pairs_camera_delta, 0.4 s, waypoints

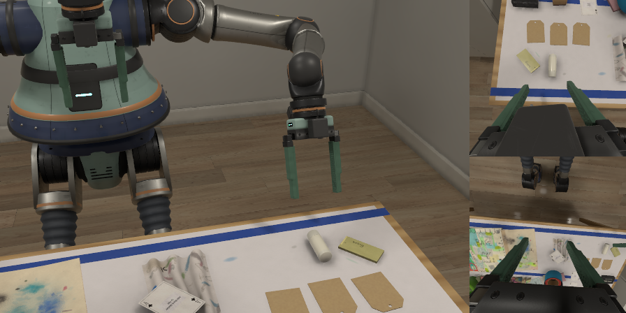R -233 -100 847, 1 87 49, 97 -12 19, 80. L 156 63 964, 10 99 5, -94 11 -33, 80. Camera 623, -1 -87 -49

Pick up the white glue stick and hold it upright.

R: position x=+0 y=+1 z=+0 | L: position x=-4 y=+45 z=-30 rotation rx=-4.2 ry=+6.9 rz=-2.9
